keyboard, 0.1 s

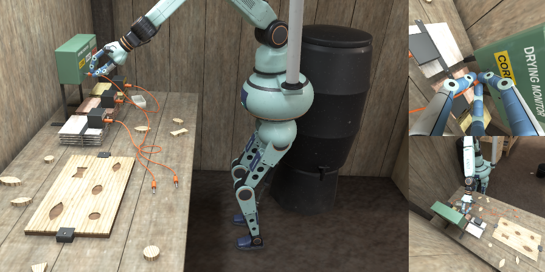R -404 482 1410, -75 65 -12, -46 -38 80, 8, tips 0 -10 150, 8 5 147, -13 11 149. Base. Camera 1529, 2 47 88, 100 -3 0

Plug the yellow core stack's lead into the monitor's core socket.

> x1 index 2 1 1 middle 1 0 0
